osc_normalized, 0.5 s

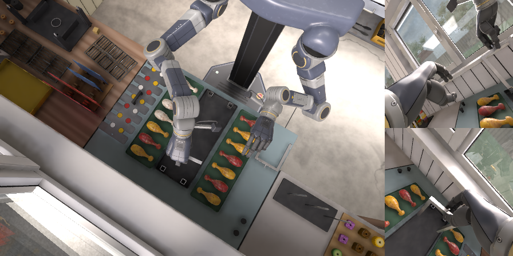R 638 10 254, -1 3 -100, 96 29 0, 6, tips 17 40 124, 21 62 127, 3 60 126, -10 40 66, -22 39 59. L 504 196 245, 79 7 -61, -61 -5 -79, 36, tips 15 -21 124, 24 -72 125, 6 -72 125, -10 -40 66, -22 -39 59. Base. Camera 703 85 1135, -18 -12 -98, -52 85 0

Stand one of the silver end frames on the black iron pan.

[0.511, -0.133, -0.329, 0.051, -0.150, -0.191, 1.00, 0.000, 0.000, 0.000, 0.000, 0.000, 0.000, 0.000, 0.000, 0.000, 0.000, 0.000, 0.000, 0.000, 0.000, 0.000, -0.091, 0.393, -0.433, -0.019, 0.525, -0.049, 0.24, 0.000, 0.000, 0.000, 0.000, 0.000, 0.000, 0.000, 0.000, 0.000, 0.000, 0.000, 0.000, 0.000, 0.000, 0.000, 0.000, 0.000, 0.000]
